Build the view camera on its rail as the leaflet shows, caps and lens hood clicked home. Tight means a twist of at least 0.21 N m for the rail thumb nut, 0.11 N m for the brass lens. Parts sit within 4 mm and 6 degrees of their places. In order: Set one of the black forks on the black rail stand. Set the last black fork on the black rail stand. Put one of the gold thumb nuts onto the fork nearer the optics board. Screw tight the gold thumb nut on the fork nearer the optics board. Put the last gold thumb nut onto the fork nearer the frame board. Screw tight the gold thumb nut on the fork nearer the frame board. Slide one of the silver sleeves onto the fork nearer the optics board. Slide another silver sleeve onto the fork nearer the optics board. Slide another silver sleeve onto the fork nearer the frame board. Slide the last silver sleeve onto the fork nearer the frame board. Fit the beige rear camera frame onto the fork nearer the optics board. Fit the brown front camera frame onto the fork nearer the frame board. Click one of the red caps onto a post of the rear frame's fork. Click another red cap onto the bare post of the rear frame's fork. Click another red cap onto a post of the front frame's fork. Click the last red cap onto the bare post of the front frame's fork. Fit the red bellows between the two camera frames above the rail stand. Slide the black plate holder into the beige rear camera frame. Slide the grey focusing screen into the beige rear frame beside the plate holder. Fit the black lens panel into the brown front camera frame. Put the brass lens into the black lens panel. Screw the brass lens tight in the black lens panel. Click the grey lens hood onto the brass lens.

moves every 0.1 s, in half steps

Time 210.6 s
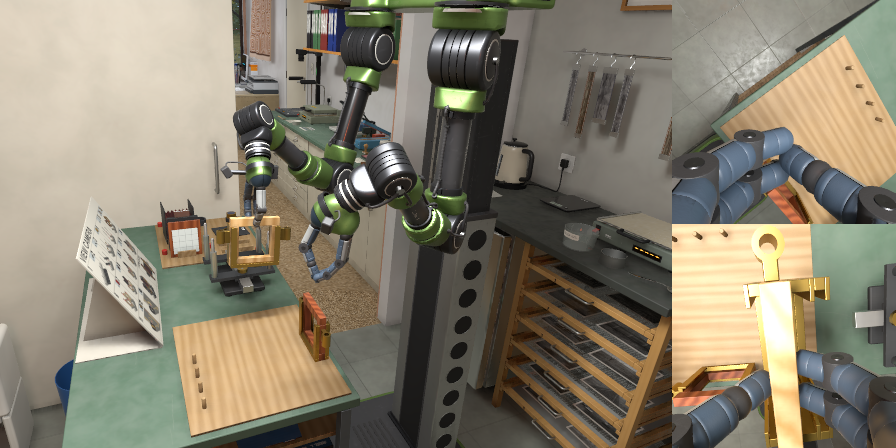C522 R455606519492600496462501592010t500486644i512513647m488513646e503599589 L495605450476597490407480532000t500506645i512497646m488497646e565604508

hold
hold
hold
hold
B500496500
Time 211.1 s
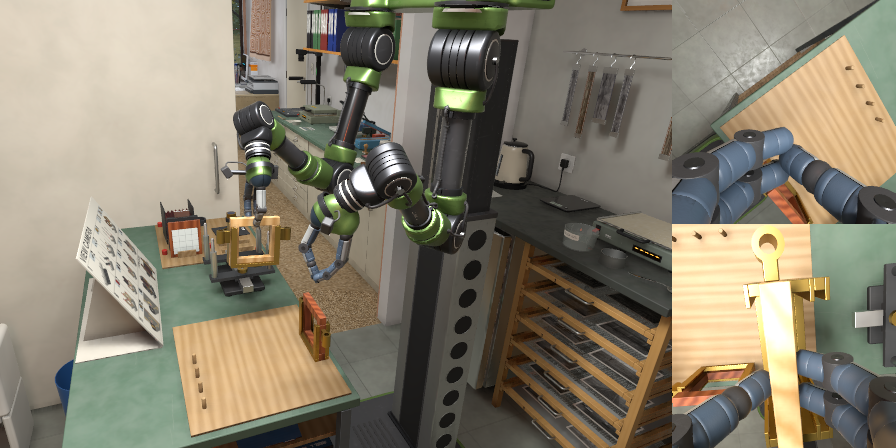C522 R455606519492600496462501592010t500486644i512513647m488513646e503599589 L495605450476597491407480532000t500506645i512497646m488497646e565605508

B500487500
B500475500
B500464500
B500455500
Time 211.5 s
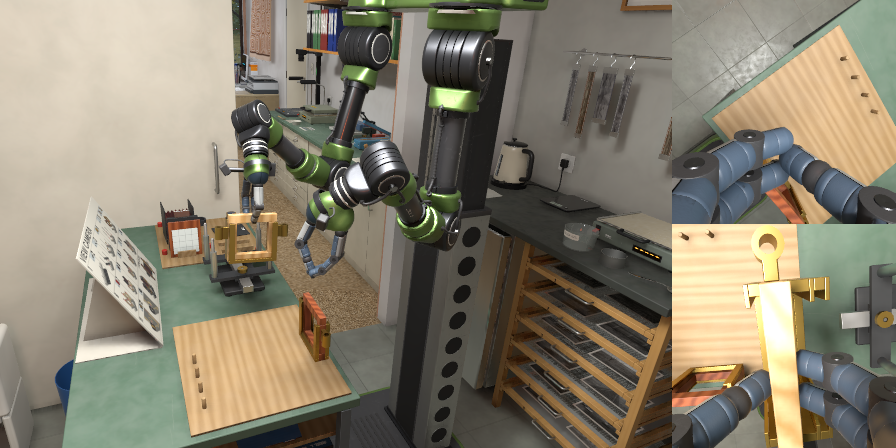C522 R452606527491600496462500592010t500486644i512513647m488513646e499599598 L492606458476597491407480532000t500506645i512497646m488497646e562605517

B499448500
B499442500
B500437500
B500435500
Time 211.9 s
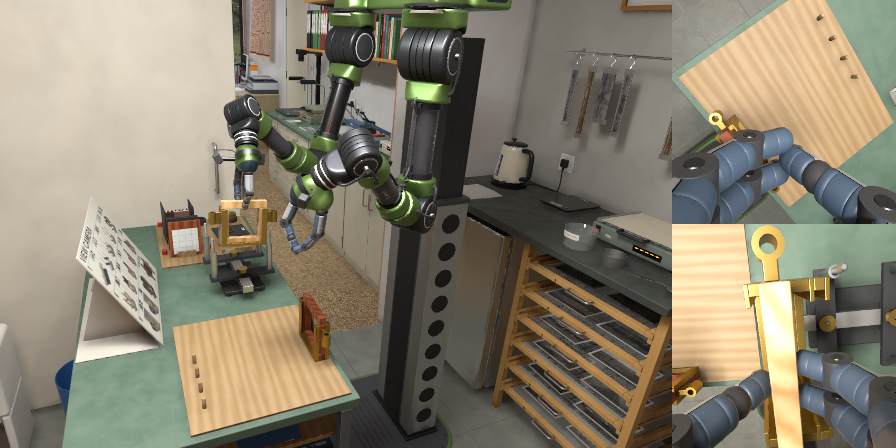C522 R442606551492600496462501592010t500486644i512513647m488513646e490599621 L482605482476597490407480532000t500506645i512497646m488497646e552605540

B499436500
B499438499
B500441499
B500446500
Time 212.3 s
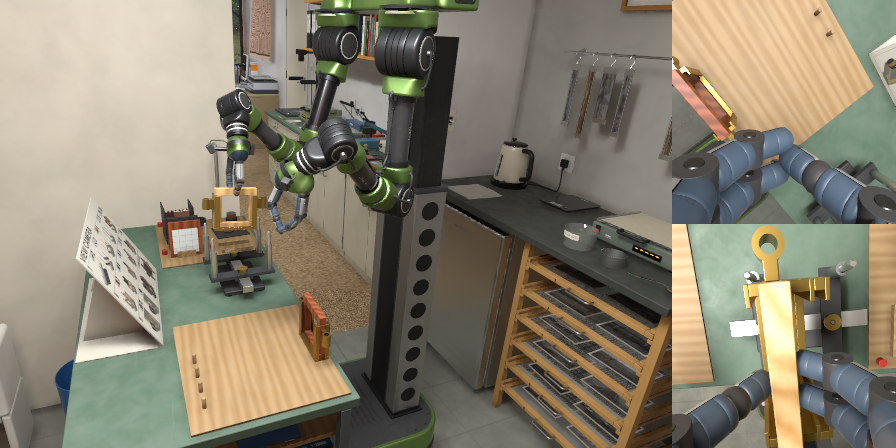C522 R432606577492600496462501592010t500486644i512513647m488513646e480599646 L472605508476597490407480532000t500506645i512497646m488497646e542605565

B500454500
B500463500
B500473500
B500484500
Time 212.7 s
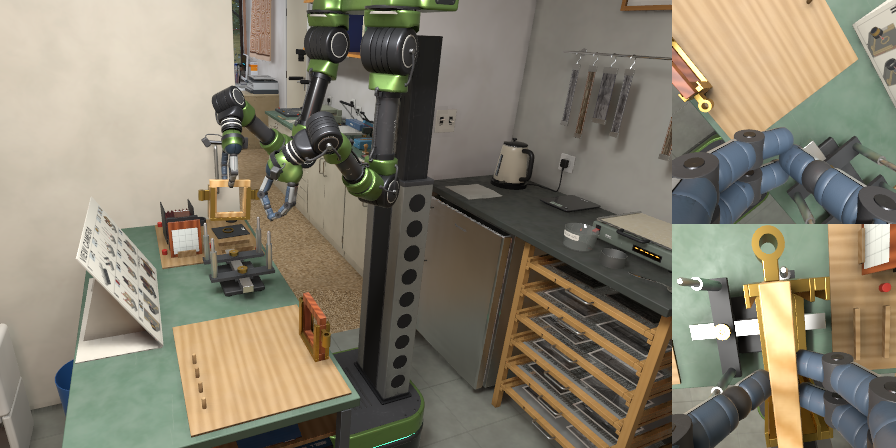C522 R425606593492600496462501592010t500486644i512513647m488513646e474599662 L465605524476597490407481532000t500506645i512497646m488497646e536605581

hold
hold
hold
hold
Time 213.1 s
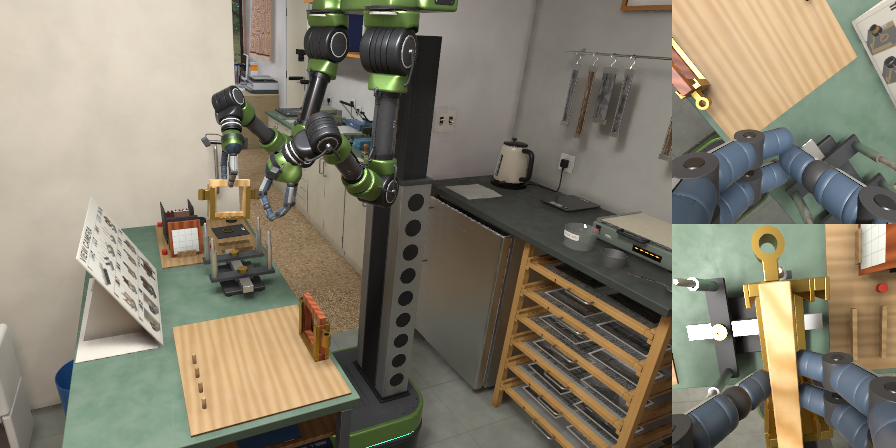C522 R425606593492600496462501592010t500486644i512513647m488513646e473599663 L465605524476597491407480532000t500506645i512497646m488497646e535604582

hold
hold
hold
hold
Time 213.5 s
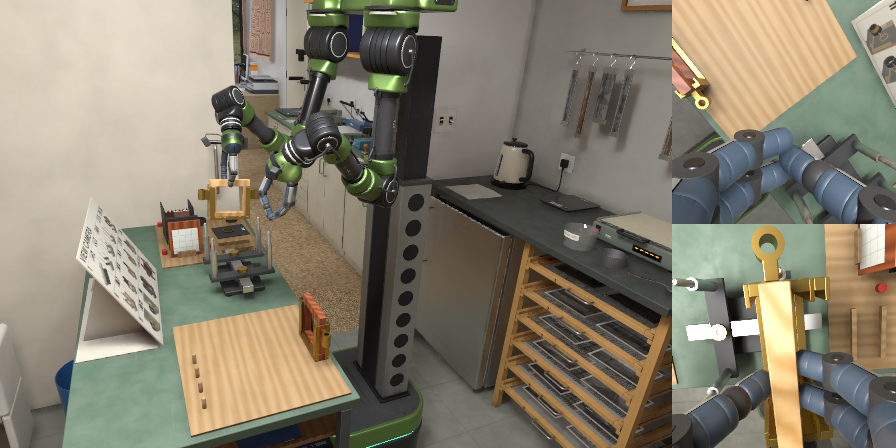C522 R425606594492600496462501592010t500486644i512513647m488513646e473599663 L465605525476597490407480532000t500506645i512497646m488497646e535604582

hold
hold
hold
hold
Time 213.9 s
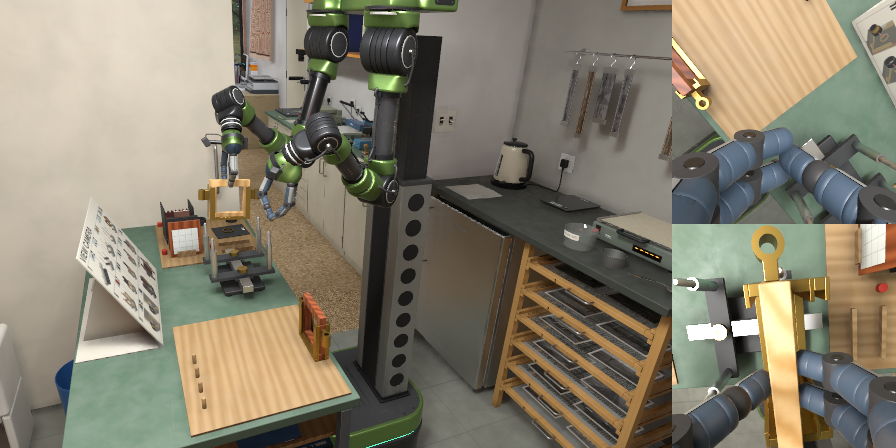C522 R425606593492600496462500592010t500486644i512513647m488513646e473599663 L465605524476597491407480532000t500506645i512497646m488497646e535605582

hold
hold
Rt500511496
hold
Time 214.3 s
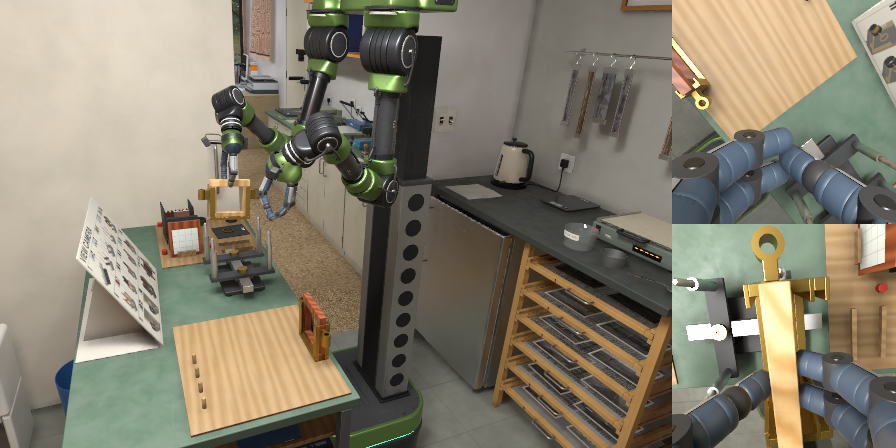C522 R425606593492600496462501592010t500486644i512513647m488513646e473599663 L465605525476597491407480532000t500506645i512497646m488497646e535604582

R502494501
R501478503501500498500
R499460502501502498500
R499448502502504496500
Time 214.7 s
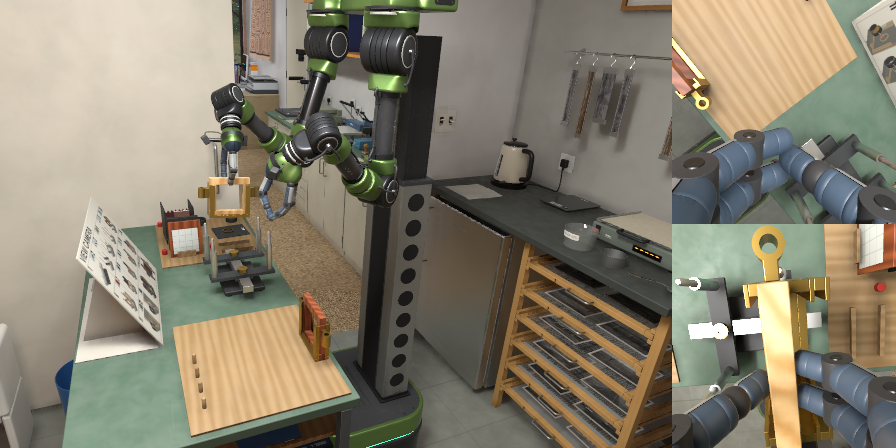C522 R425604593492600496462501592011t500485645i512513647m488513646e472599662 L465605524476597491407480532000t500506645i512497646m488497646e535605582

R499454502504504495500
R499492502505502493500
R499538502507500492500
R500582504507498494500
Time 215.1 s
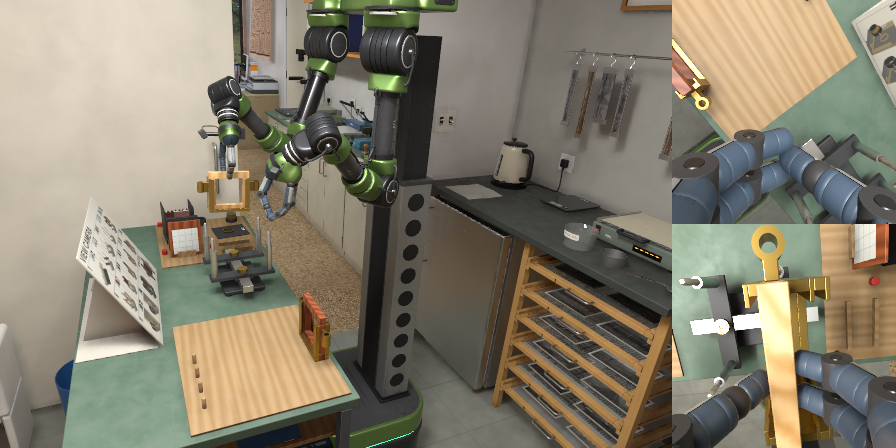C522 R425600593495600498463500593011t500485645i512513646m488513646e469597660 L465605524476597491407480532000t500506645i512497646m488497646e535605582

R502600505507498494500
R505590509
R505564509503498499500
R504534506
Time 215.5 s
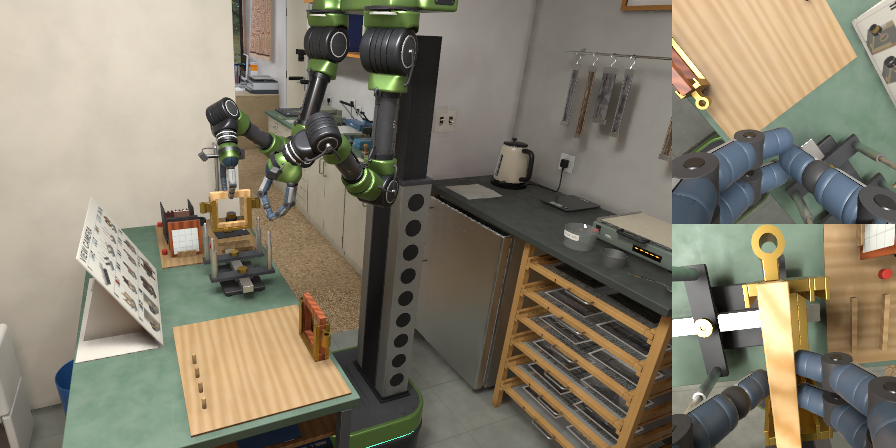C522 R425617594499600502462497593011t500485645i512513646m488513646e473600664 L465605525476597491407480532000t500506645i512497646m488497646e535605582

hold
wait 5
R502496501
hold
hold
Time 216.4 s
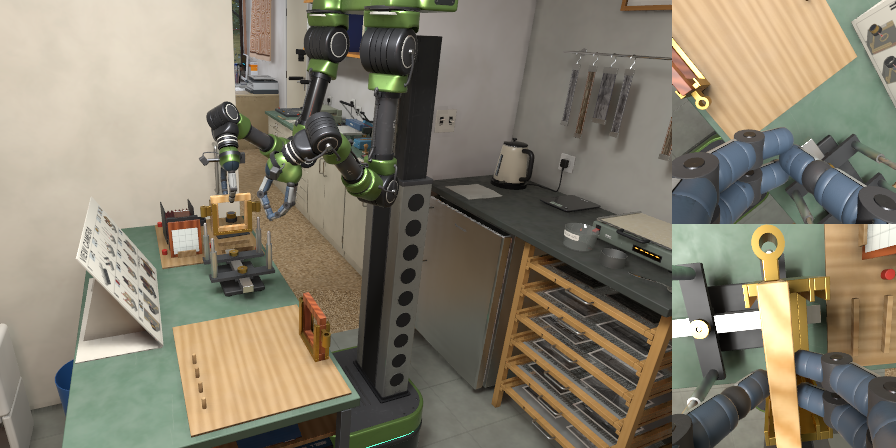C522 R425619594498600503462497592011t500485645i512513646m488513646e474600664 L465605525476597491407480532000t500506645i512497646m488497646e535604582

R501496503
hold
hold
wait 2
R504506502503500499500
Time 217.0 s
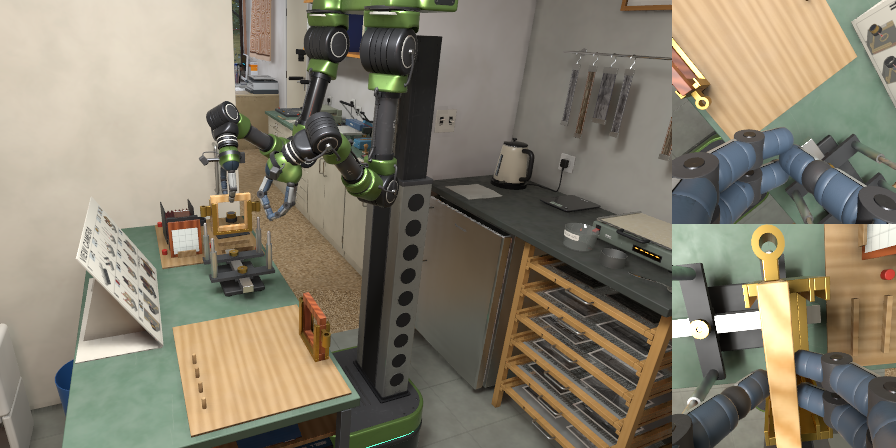C522 R425618594498600503462497592011t500485645i512513646m488513646e474600664 L465605525476597491407480532000t500506645i512497646m488497646e535605582

R504516502504500500500
R504524502
R504528502504498502500
R504526502
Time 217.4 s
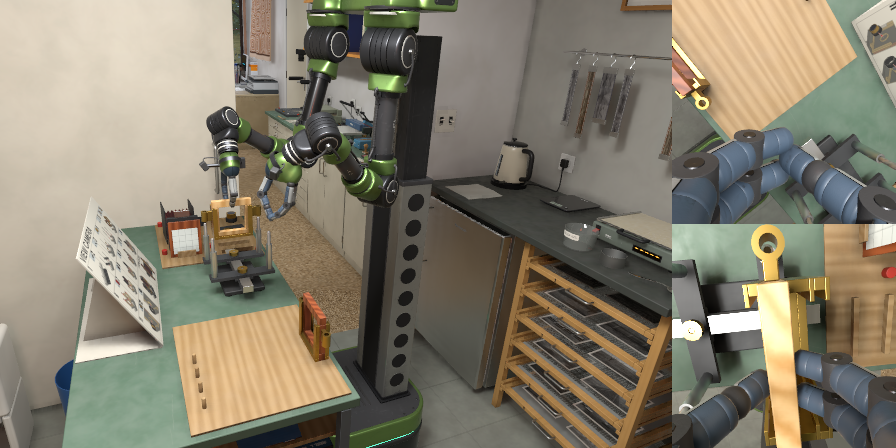C522 R425623594498600505461494592011t500485645i512513646m488513646e474600665 L465605524476597491407480532000t500506645i512497646m488497646e535605582

R502526501
R501530503
R501536503
R501538503
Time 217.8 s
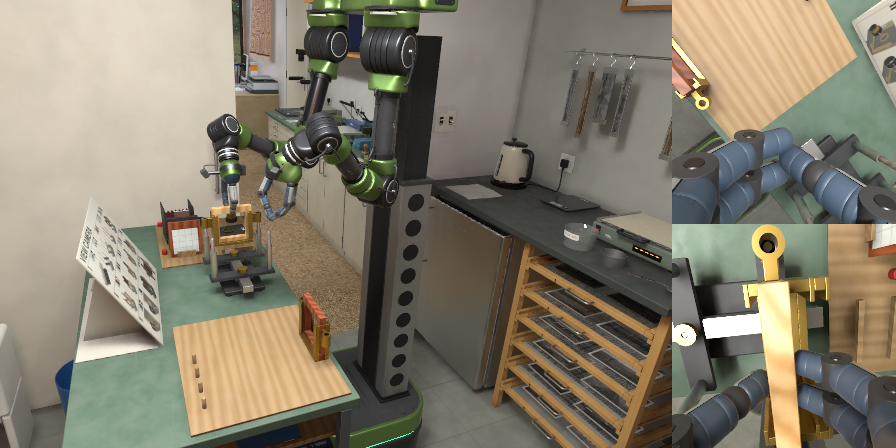C522 R425628594498600505461494592011t500485645i512513646m488513646e476601666 L465605525476597491407480532000t500506645i512497646m488497646e535605582

R503536503
R503530503t500513495i500488495
R501522503
R501512503
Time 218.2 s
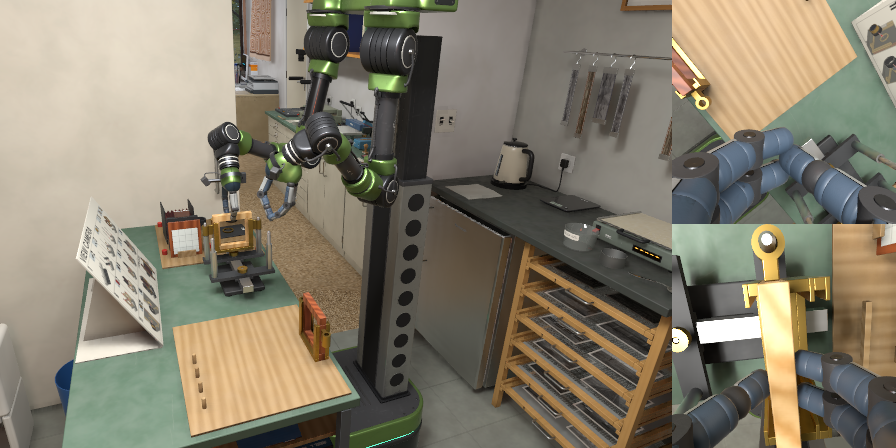C522 R425634594498600505461494592010t500485645i512513646m488513646e477601667 L465605524476597491407480532000t500506645i512497646m488497646e535604582

hold
hold
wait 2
Rt500510496i500490496m500490496 L509508495498498499500
Rt500504499i500496499m500496499 L519518486499492497500
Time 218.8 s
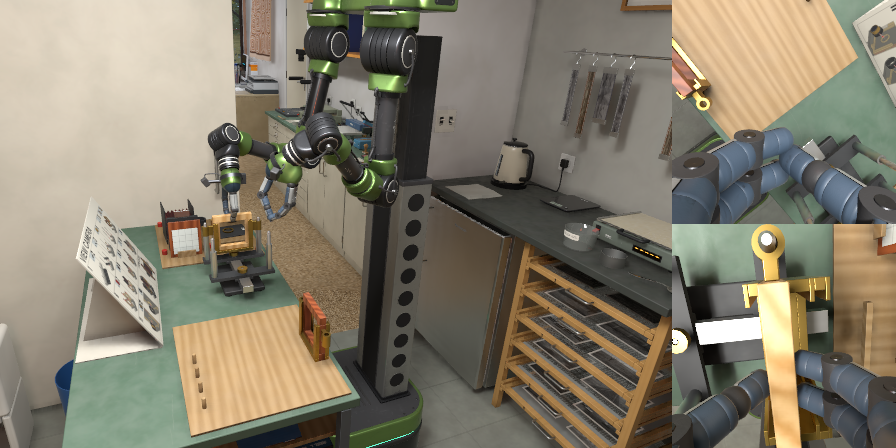C522 R425634594498600505461494592011t500485645i512513646m488513646e477601667 L466606524476597490407481531000t500506645i512497646m488497646e535604582

R502486501t500499500i500501500m500501500 L537540467496482494500
R501470503t500498500i500502500m500502500 L552560452495468491500
R499450513500504500500t500497500i500503500m500503500 L567580436493452486500
R494436532497508501500t500496500i500504500m500504500 L578594426490438481500
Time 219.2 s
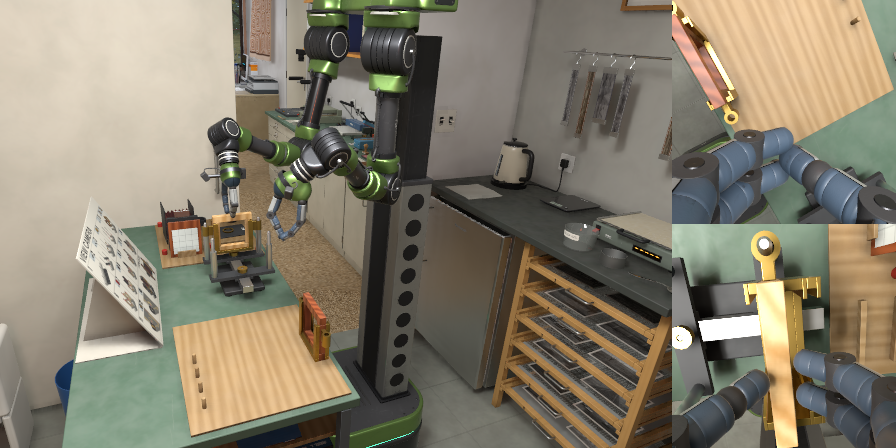C522 R425629595498600505462494592016t500482645i512515647m488515647e476601667 L474617515485598484402487512000t500506645i512497646m488497646e538604587

R484434571495518502500t500494500i500507500m500507500 L582602419492430477500t500503500i500496500m500496500
R474440608490528503500t500496500 L582606421492430477500t500513501i500486501m500486501
R466448637488538504500 L574604429494438478500t500518501i500485500m500481500
R462456653485546505500 L563596441494448483500t500516500i500482500m500482500
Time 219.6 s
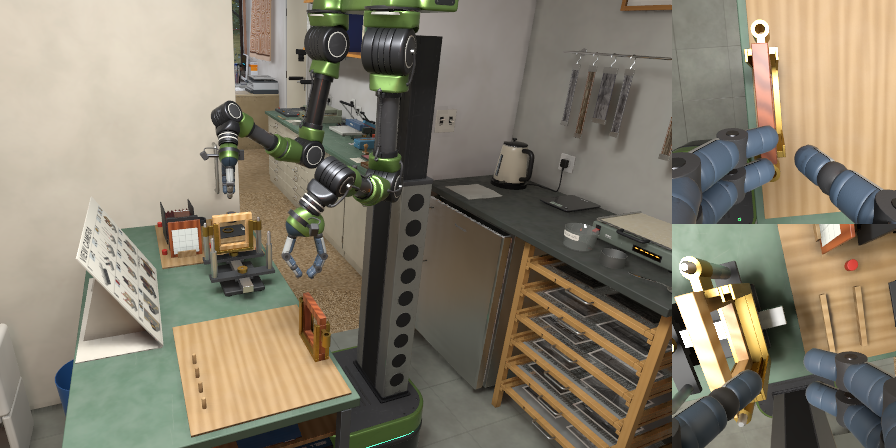C522 R420619612497600499478500598027t500477645i512521647m488521647e479603674 L488635501505598479403499474017t500519646i512485647m488484647e540604591

R461460661484552507500m500501500 L543576459496464488500t500510500
R462464664485556509500 L525556476497478492500
R462466664487558512500 L513532490
R462466664486558514500
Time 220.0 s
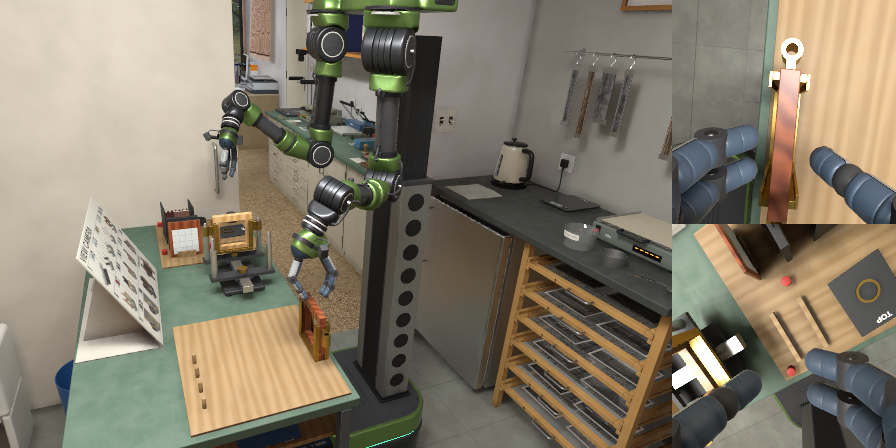C522 R414613636491599492506508599027t500477645i512522647m488522647e489604683 L492644497512597479408503462032t500525646i512476646m488476646e540604591

R460466663488556514500
R461466661490552515500
R463470651495544513500
R467472635495536511500 L500498500
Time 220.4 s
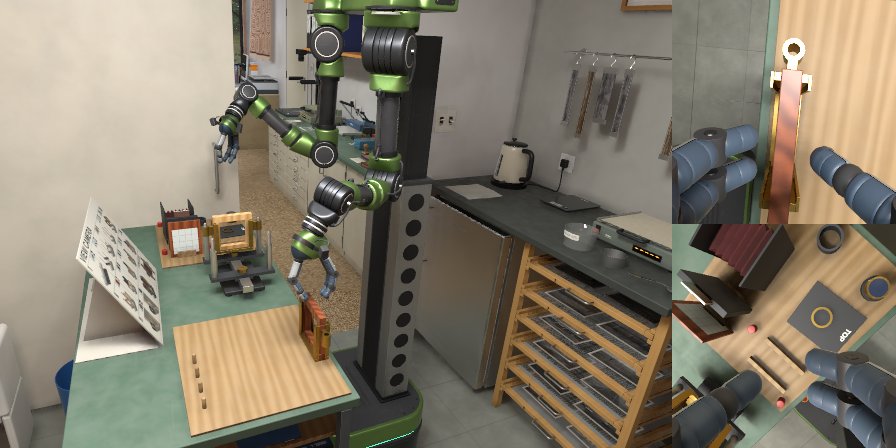C522 R406607666480597489537518591027t500477645i512522647m488522647e495605685 L492644497512597479408503462032t500525646i512476646m488476646e540604592

R475478604499524508500
R482484570500514504500
R491492539
hold
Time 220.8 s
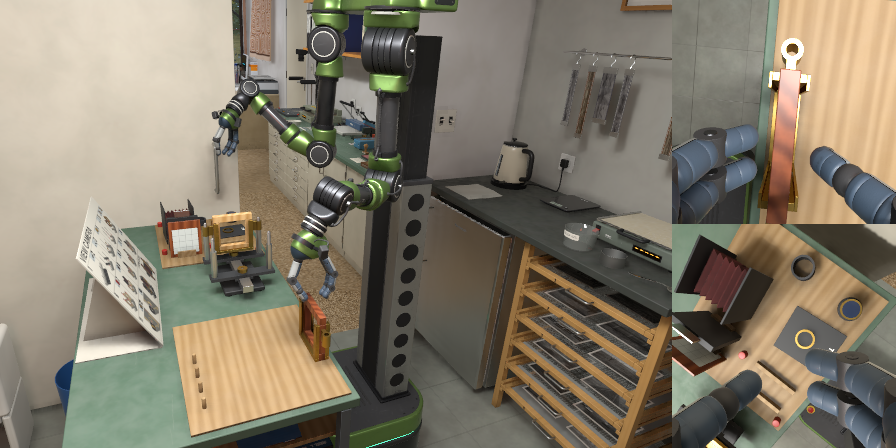C522 R403605677477597490544520588027t500477645i512522647m488522647e493604686 L492644497512597479408503462032t500525646i512476646m488476646e540604591

hold
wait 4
R503500499
hold
R503500499
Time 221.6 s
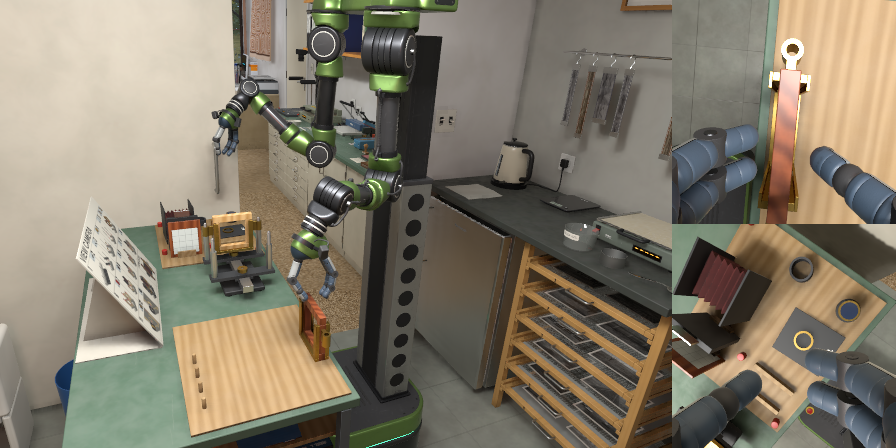C522 R402605677477597491544519588027t500477645i512522647m488522647e492604686 L492644497512597479408503462032t500525646i512476646m488476646e540604592

hold
hold
L502510501
L504522502
L504534502
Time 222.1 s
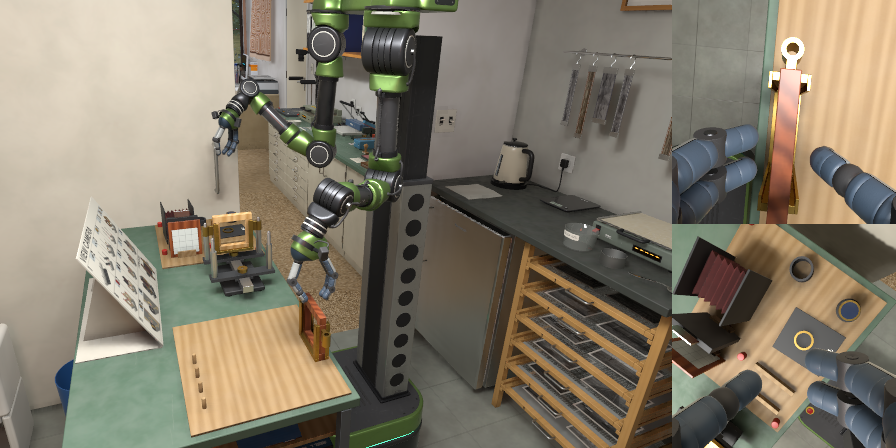C522 R402605677477597491544519588027t500477645i512522647m488522647e492604686 L492646497512597479408503462032t500525646i512476646m488476646e540604592

L504540502
L502538501
L502530501t500496500i500504500m500504500
L502518501t500495500m500505500
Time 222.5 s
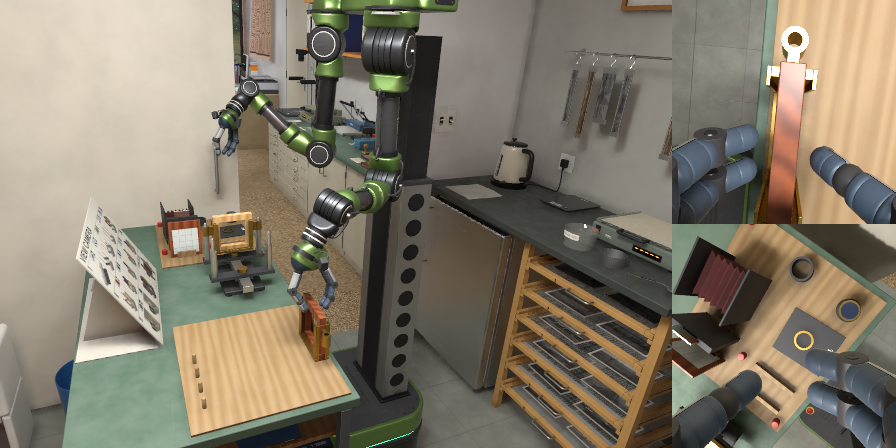C522 R402605677477597491544519588027t500477645i512522647m488522647e492604686 L492652497512597479408503462032t500525646i512476646m488476646e541604592

Lt500495500i500504500
Lt500495500i500504500m500505500
Lt500495500i500504500m500505500
Lt500495500i500504500
